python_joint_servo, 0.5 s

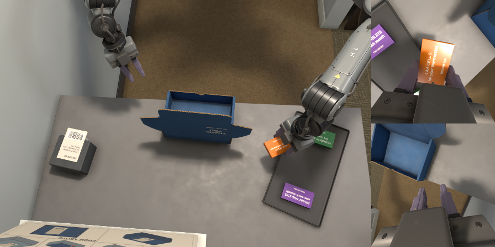R joints 109 29 -110 76 -59 28 96, 632 -123 1012, 14 40 -91, 77 -62 -15, 30. L joints 102 45 -112 64 -73 20 71, 610 402 918, 9 -15 -98, -64 -77 6, 54. Torso joints 350. Base. Camera 982 296 1903, -28 -20 -94, -45 89 -6
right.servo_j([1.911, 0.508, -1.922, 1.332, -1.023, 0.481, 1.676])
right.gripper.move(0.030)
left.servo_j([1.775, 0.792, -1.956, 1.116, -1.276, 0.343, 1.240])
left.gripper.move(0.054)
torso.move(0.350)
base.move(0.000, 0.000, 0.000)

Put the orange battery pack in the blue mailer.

right.servo_j([1.912, 0.507, -1.923, 1.329, -1.024, 0.483, 1.674])
left.servo_j([1.736, 0.925, -1.781, 1.654, -1.294, 0.101, 2.071])
left.gripper.move(0.044)
